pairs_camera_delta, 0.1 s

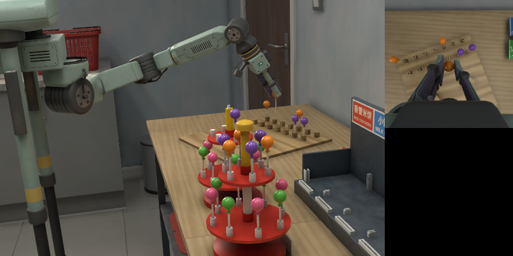R 279 -125 1707, 55 77 31, 16 27 -95, 22. Base. Camera 544, -6 -96 -28

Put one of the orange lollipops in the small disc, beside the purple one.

position x=-16 y=-10 z=-52 rotation rx=-0.1 ry=+0.0 rz=+0.2 grip=-4 | base forward=+0 left=+0 turn_left=+0.0
